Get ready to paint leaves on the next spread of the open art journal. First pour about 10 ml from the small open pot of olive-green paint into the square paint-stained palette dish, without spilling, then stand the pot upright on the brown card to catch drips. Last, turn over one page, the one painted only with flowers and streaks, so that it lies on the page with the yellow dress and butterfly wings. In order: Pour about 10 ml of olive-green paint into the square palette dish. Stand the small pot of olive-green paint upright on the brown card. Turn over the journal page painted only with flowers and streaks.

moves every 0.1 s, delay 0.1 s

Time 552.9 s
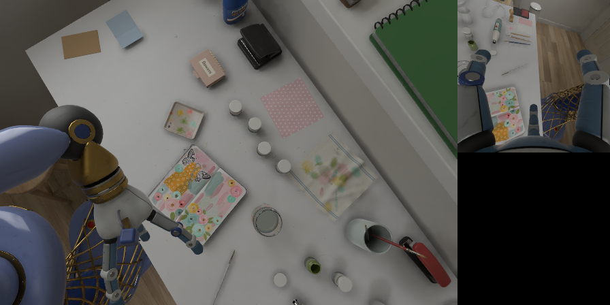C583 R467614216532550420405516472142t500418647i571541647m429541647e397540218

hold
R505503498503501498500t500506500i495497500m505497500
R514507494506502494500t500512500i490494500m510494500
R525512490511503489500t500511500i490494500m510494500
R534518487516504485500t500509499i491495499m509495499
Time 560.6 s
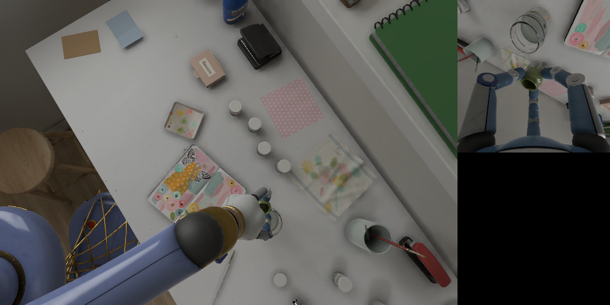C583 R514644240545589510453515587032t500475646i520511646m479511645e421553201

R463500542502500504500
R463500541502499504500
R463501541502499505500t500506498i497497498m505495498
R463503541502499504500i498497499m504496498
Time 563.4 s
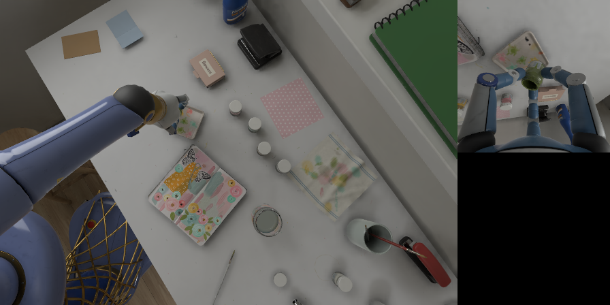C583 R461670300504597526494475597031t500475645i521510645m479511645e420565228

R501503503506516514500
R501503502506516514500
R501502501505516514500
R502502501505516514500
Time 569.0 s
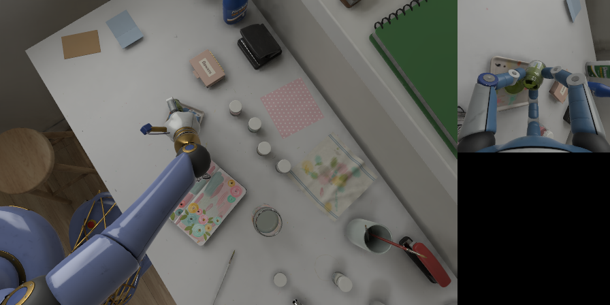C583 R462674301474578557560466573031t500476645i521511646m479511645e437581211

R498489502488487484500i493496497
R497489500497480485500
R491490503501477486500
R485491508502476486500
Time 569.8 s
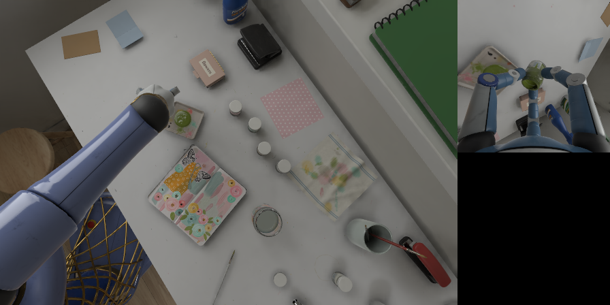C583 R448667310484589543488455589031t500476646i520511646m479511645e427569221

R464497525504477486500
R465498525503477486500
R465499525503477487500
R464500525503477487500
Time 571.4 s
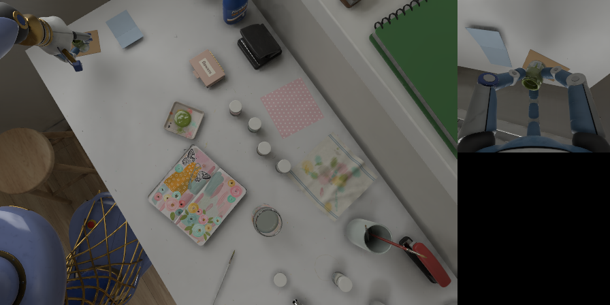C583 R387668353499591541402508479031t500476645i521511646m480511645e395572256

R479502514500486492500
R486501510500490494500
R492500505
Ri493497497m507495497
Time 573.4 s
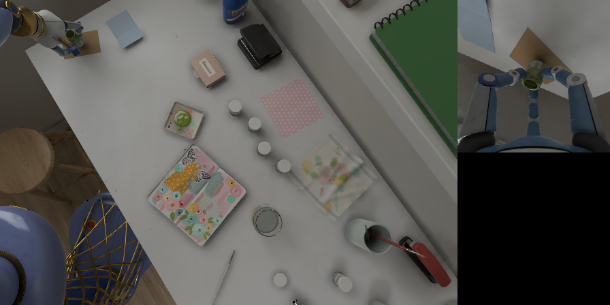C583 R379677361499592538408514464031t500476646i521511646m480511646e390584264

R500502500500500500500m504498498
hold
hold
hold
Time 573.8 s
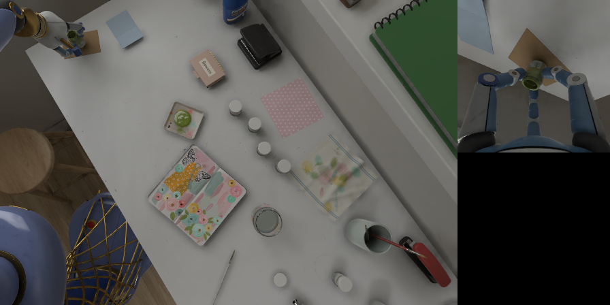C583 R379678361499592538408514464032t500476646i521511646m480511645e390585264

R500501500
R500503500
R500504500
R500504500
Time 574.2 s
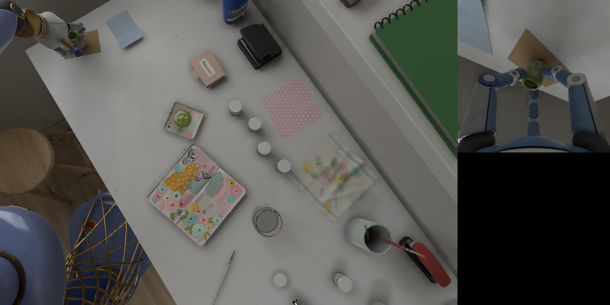C583 R379679361499592538408514464032t500476646i521511646m480511645e390586265

R500504500
R500504500
R500499500t500504498i495498498m505496498
hold
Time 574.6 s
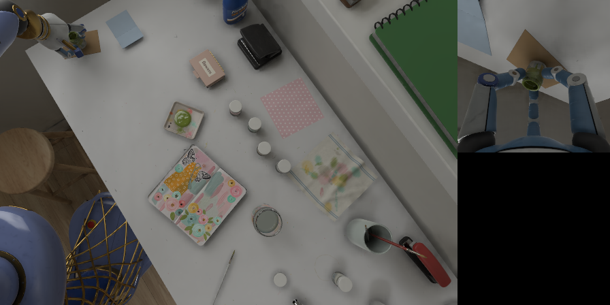C583 R379680361499592538408514464031t500476645i521512645m479512645e390586265

hold
hold
hold
hold
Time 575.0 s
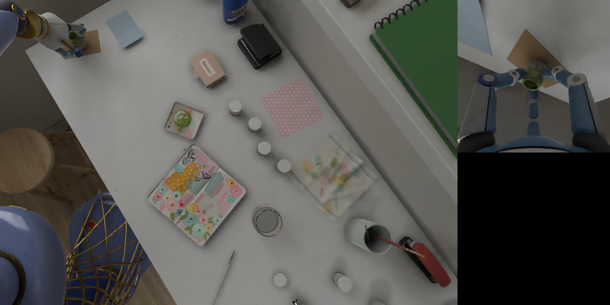C583 R379680361499592538408514464031t500476645i521512645m479511645e390586265

Rt500502499i497498499m503498499
Rt500501500i499499500m501499500
Rt500499500i501500500m499500500
Rt500499500i501501500m499501500
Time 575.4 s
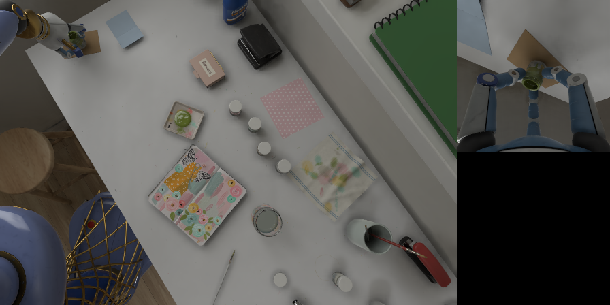C583 R379680361499592538408514464033t500475645i521512646m478512646e390586265

Rt500498500i502501500m498501500
Rt500498500i502502500m498501500
Rt500494500i505503500m495503500
Rt500492501i507504501m493504501
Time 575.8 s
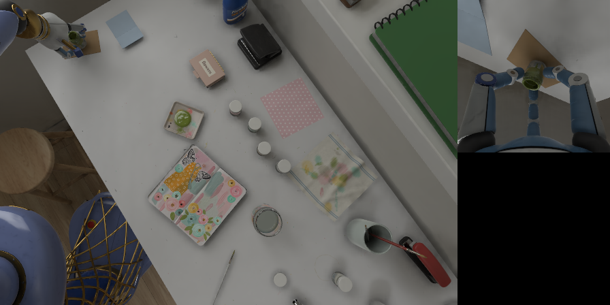C583 R379680361499592538408514464039t500472645i524514646m476513646e390586265

Rt500493501i507504501m494504501
Rm496503501
Rt500498500
Rm498501500
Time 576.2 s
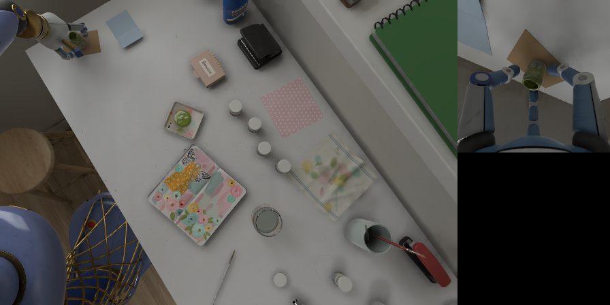C583 R379680361499592538408514464053t500465646i530518647m470517647e390586265

Rt500499500m499501500
hold
hold
R500490498
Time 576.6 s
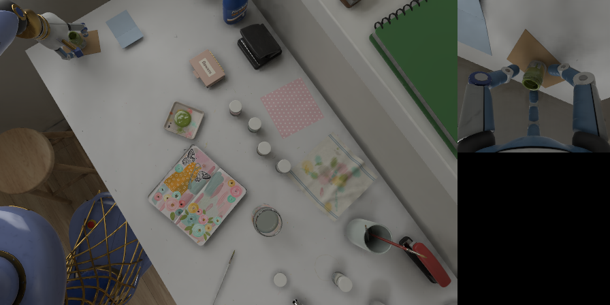C583 R379680361499592538408514464055t500465646i531518647m469518647e390586265

R500478496t500502501i499499500m501499500
R501465494t500503500i495497499m505497499
R502457492t500501500i499499500m501499500
R508455484
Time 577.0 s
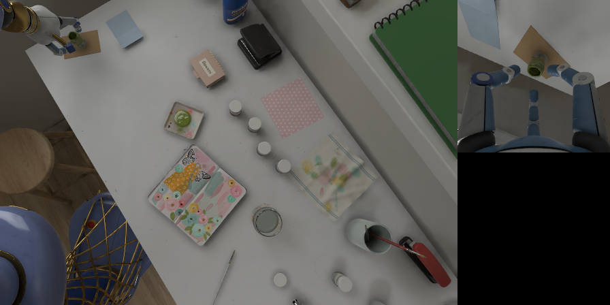C583 R380666359499592539408514464049t500467646i528516646m472516646e391576260

R517459474500501500500
R527473464501502499500
R534488456501503499500
R537496452500503499500
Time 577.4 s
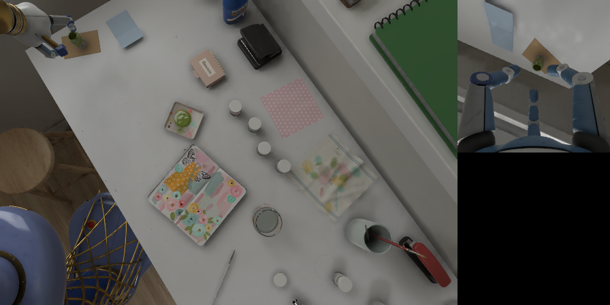C583 R391654344501591541407516467052t500466646i529517647m471517647e396560246

R537497452501502499500
R538497452501502499500
R538498452501503499500
R537499452501503499500
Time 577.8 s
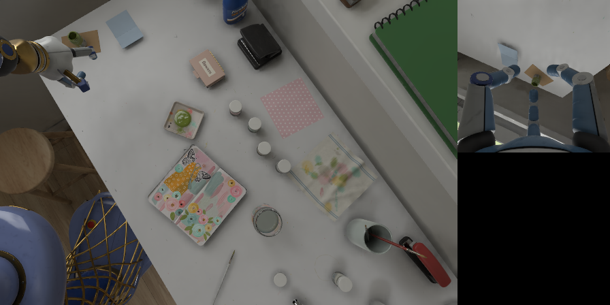C583 R407653323505590543406519471052t500466646i529517647m471517647e402550230

R537499452501502499500
R537499453501502499500
R537500453501503499500
R537500453501503499500
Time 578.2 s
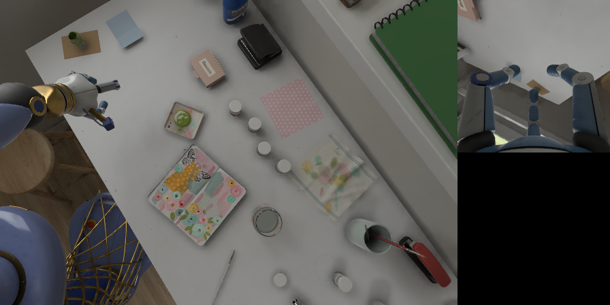C583 R424652303508589545405521476052t500466646i529517647m471517647e407544213

R537500453501502500500
R537499453501502500500
R537500453502503499500
R537501453502503499500
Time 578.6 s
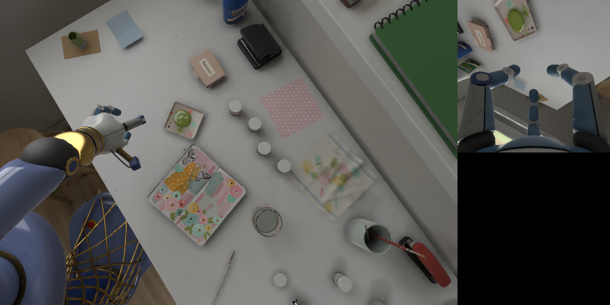C583 R440652282511588547405523480052t500466646i529517647m471517647e412545194

R537501453502503499500
R538500453502502499500
R537501453502502499500
R537503453502503499500
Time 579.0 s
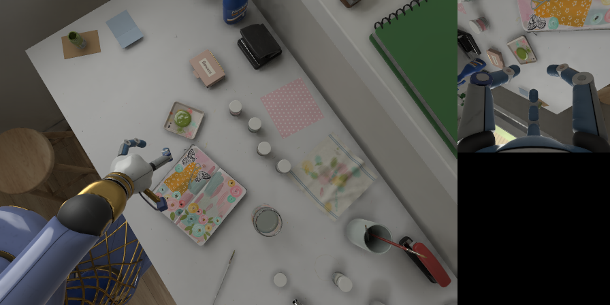C583 R457652261514586549404525484052t500466646i529517647m471517647e417550173

R537505453502503499500
R537507454502503499500
R537510454502503499500
R536514455502503498500
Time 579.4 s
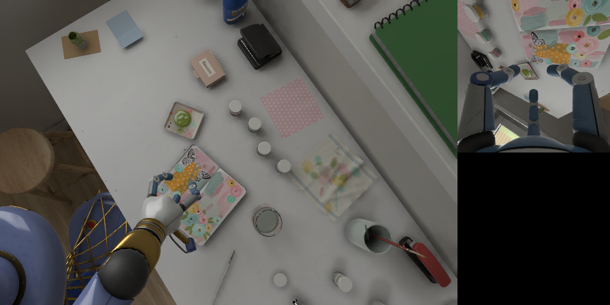C583 R474656241517584551404526489052t500466646i529517647m471517647e419561154

R534518456
R530519462501502499500
R525518468501502499500e503532476
R518514476501502499500e501526481
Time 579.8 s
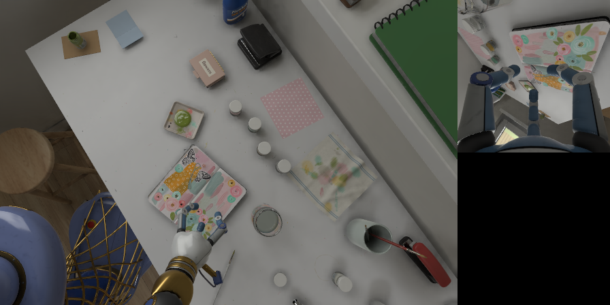C583 R487663224519583553404528492052t500466646i529517647m471517647e421575142

R512509484e500516489
R506504493e500506496
R502501498
hold
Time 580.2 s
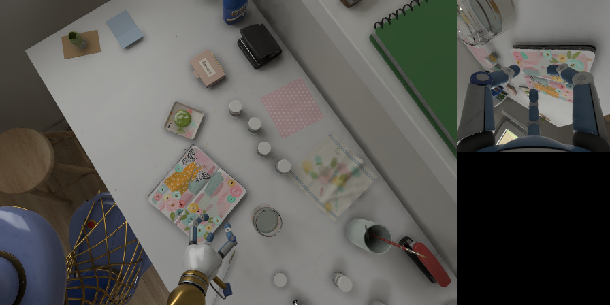C583 R490666220520582553404528493052t500466646i529517647m471517647e421580139

hold
hold
R500509501
R499518501
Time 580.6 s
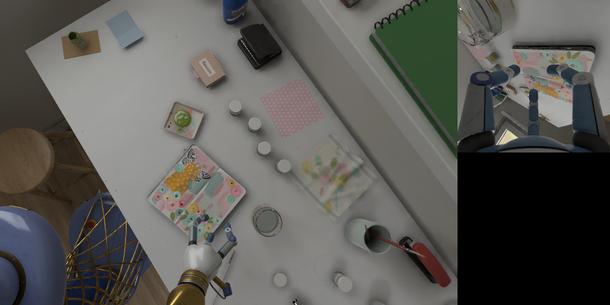C583 R490668220520582553404528493052t500466646i529517647m471517647e421581139

R499520501
R499517500
R499510500
hold
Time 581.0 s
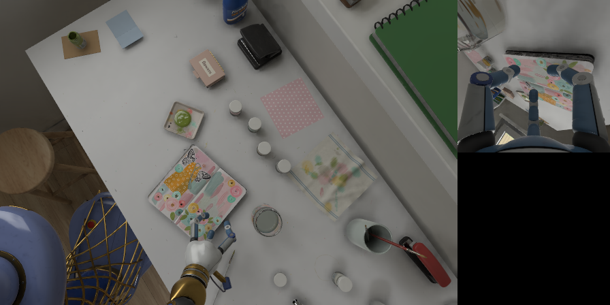C583 R490675220520582553404528493052t500466646i529517647m471517647e423584140

hold
hold
hold
R500500500
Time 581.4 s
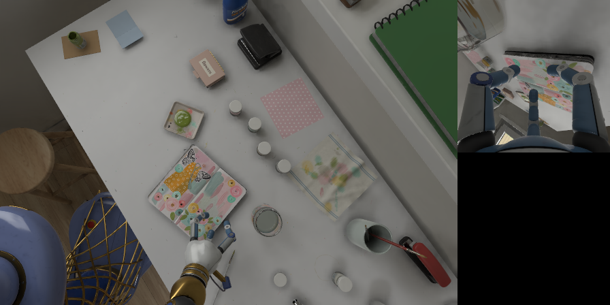C583 R490675220520582553404528493052t500466646i529517647m471517647e423584140

R500501500
R500502500
R500503500e500505497
R500503500e500507496
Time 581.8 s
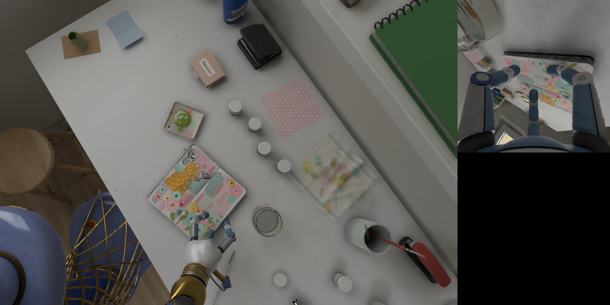C583 R490676220520582553404528493052t500466646i529517647m471517647e424585139

R500502500e500507497
R500502500
R500503500
R500503500
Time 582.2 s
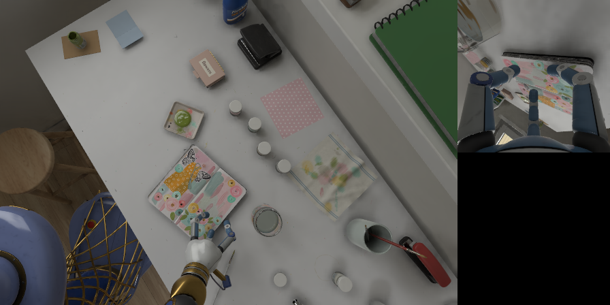C583 R490677220520582553404528493052t500466646i529517647m471517647e424587138

R500503500
R500502500
R500502500
hold
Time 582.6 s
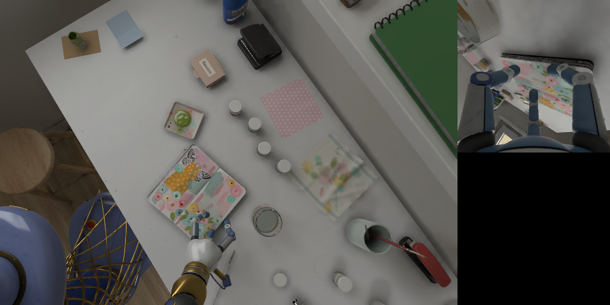C583 R490678220520582553404528493052t500466646i529517647m471517647e424588139

hold
R500500500
hold
hold
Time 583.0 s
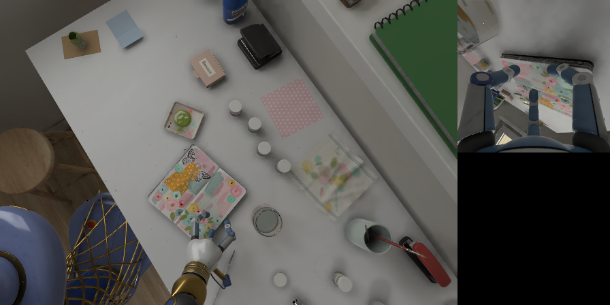C583 R490678220520582553404528493052t500466646i529517647m471517647e424588139

hold
R500501500
R500502500
R500500500
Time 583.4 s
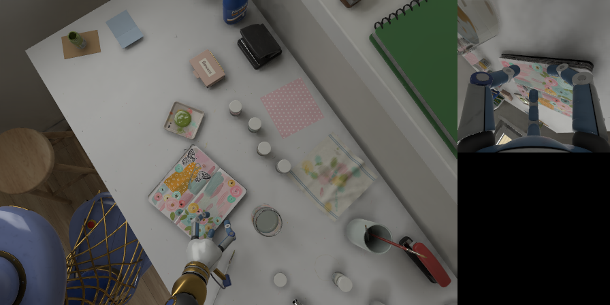C583 R490678220520582553404528493051t500466646i529516646m471517647e424588139

hold
Ri501501500
hold
hold
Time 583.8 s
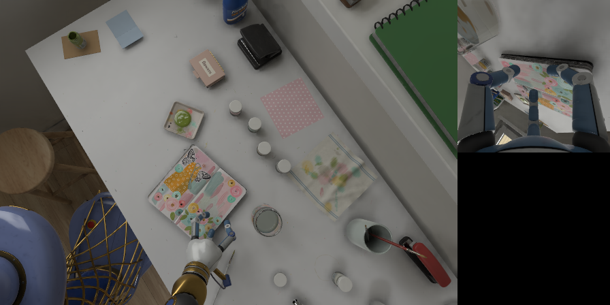C583 R490678220520582553404528493051t500466646i529516646m471517647e424588139

hold
hold
R502498500501501500500i501501501
R505497499
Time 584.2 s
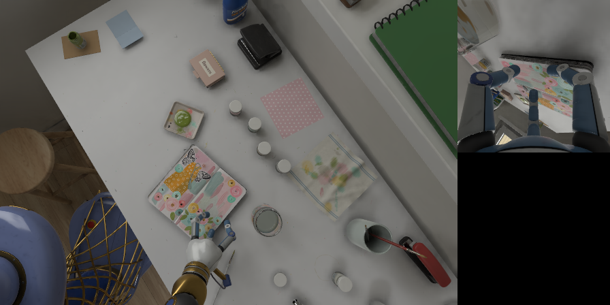C583 R490678220521582553404528493052t500466646i529517646m471517647e424588138

R507498496
R508500494
R507502494
R505502496
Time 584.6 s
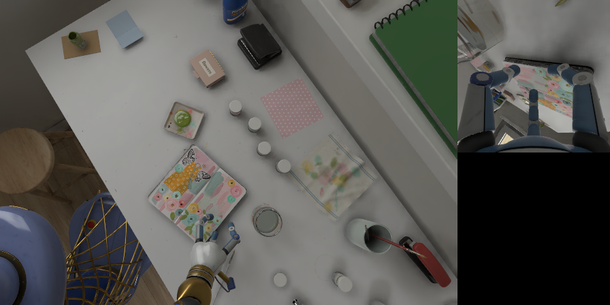C583 R494678218521582554404528494052t500466646i530518647m471517647e424590138

R502502499
hold
R499500500
hold
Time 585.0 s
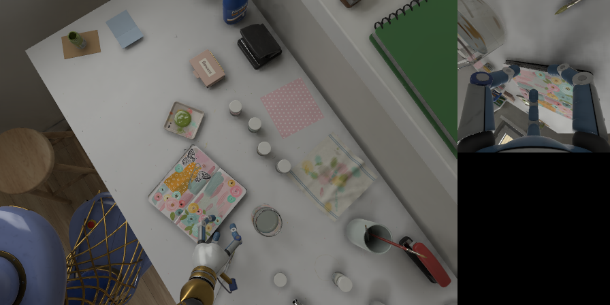C583 R494679218521582554404528494052t500466646i530518647m471517647e424591138

hold
hold
R500500501
R499500501
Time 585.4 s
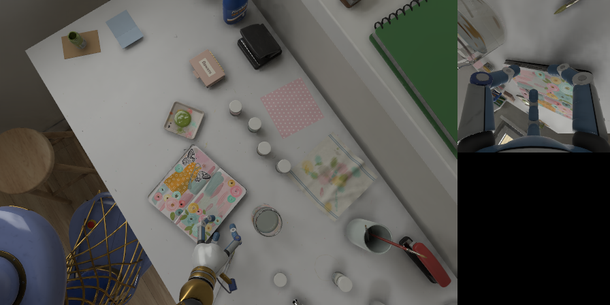C583 R494678218521582554404528494052t500466646i530518647m471517647e424591138

R498500501
R498500502
hold
R500500500
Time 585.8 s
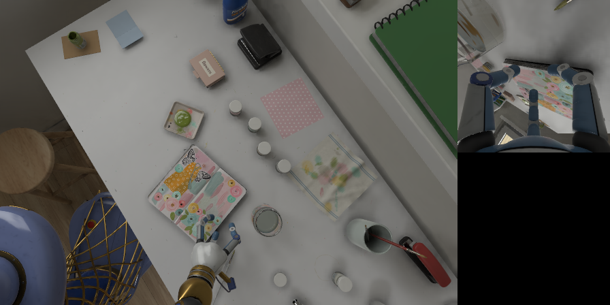C583 R493679218521582554404528494052t500466646i530518647m471517647e424590138

hold
hold
hold
hold
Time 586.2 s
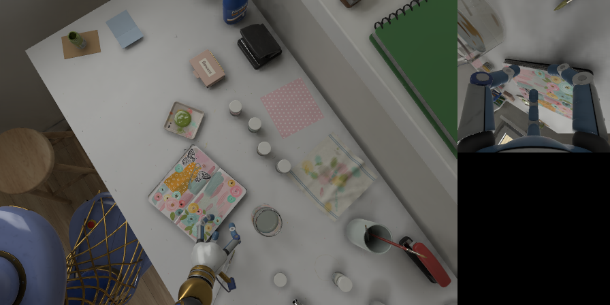C583 R493679218521582554404528494052t500466646i530518647m471517647e424591138

hold
R500499500500500499500
R499499501
hold
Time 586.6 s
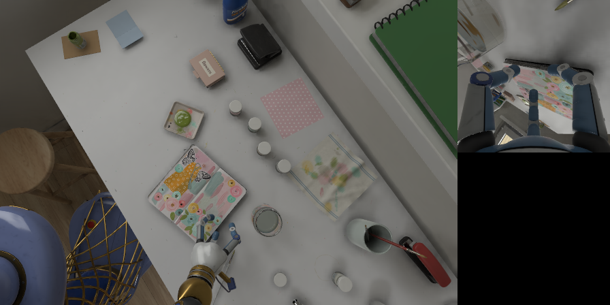C583 R493678218521582554405529494052t500466646i530518647m471517647e424590138

R499498500
R500497500
R500497500
R500497500
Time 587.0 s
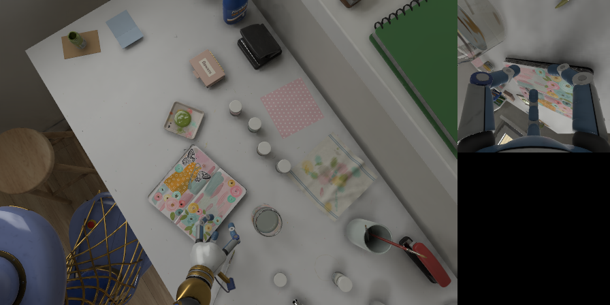C583 R493678218522582554405529494052t500466646i530518647m471517647e424589138

R500496500
hold
hold
hold
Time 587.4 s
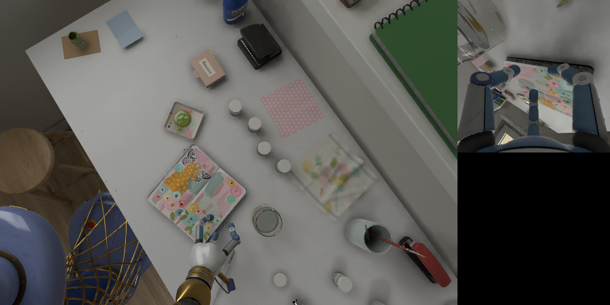C583 R493677218522582554405529494052t500466646i530518647m471517647e424589138

R500499500
R500497500
hold
hold
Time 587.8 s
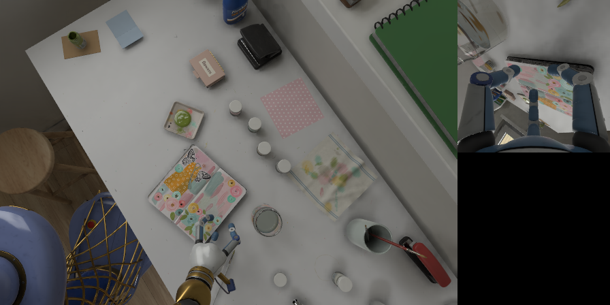C583 R493676218522582554405529494052t500466646i530518647m471517647e424589138

hold
R502502499
R504504497
R503506497i499499499
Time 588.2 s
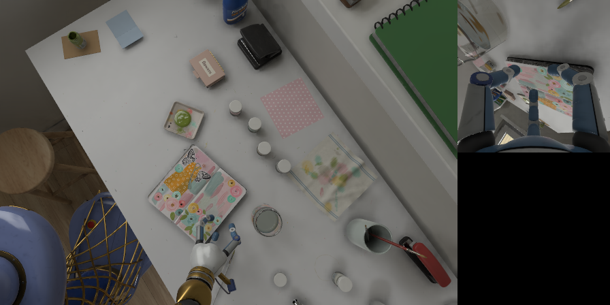C583 R494677218521582554405529494052t500466646i530518647m471517647e424590138

R501505499
R500503501
hold
hold
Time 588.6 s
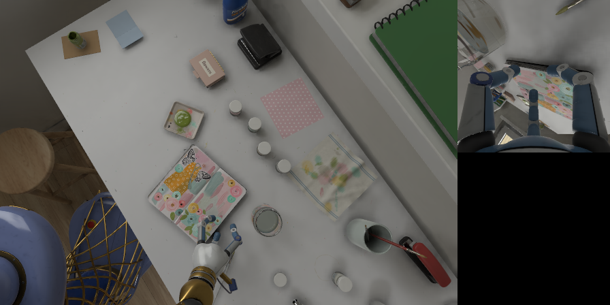C583 R494678218522582554405529494051t500466646i529517646m471517647e424591138

hold
R499500500
hold
R499500501
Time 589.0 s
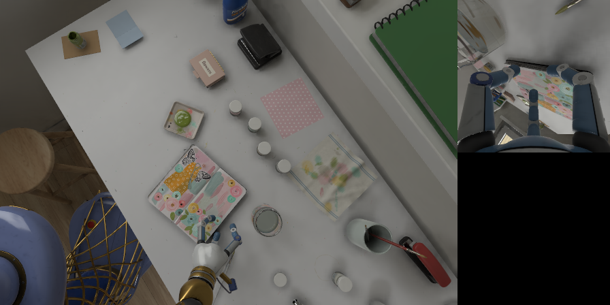C583 R494678218522582554405529494051t500466646i529517646m471517647e424591138

R499500501
R498500501
R498499501
R499499501
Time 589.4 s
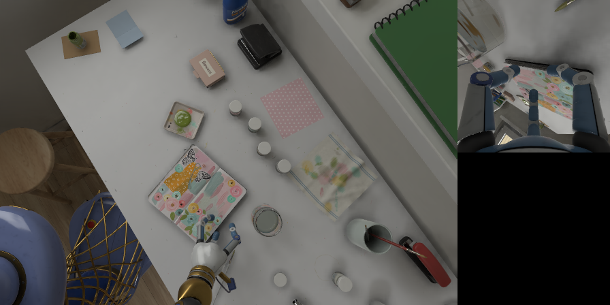C583 R493678218522582554405529494051t500466646i529517646m471517647e424590138

R499500502
R498500502
hold
R500500500
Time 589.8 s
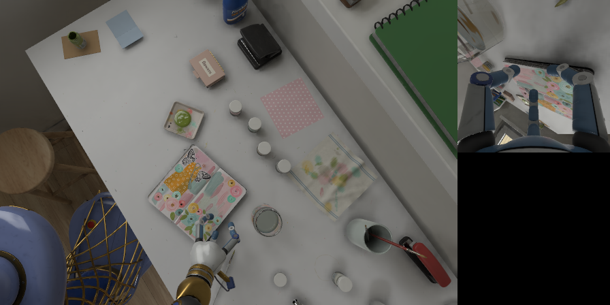C583 R493678219522582554405529494051t500466646i529516646m471517647e424590138

Ri500501500
hold
hold
hold
